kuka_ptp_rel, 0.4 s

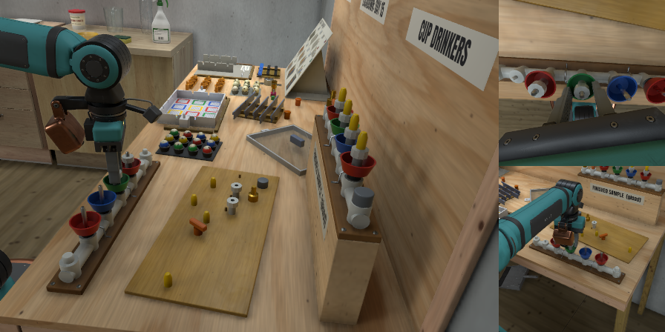R joints -5 -21 119 0 82 169, 438 32 94, -1 0 -100, 27 -96 0, 35. Camera 729 -625 496, -3 88 -48, 100 6 6

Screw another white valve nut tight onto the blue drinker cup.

PTP_REL {A1 0.01, A2 0.03, A3 -0.98, A4 0.00, A5 0.93, A6 -0.01}
GRIP(35.6)
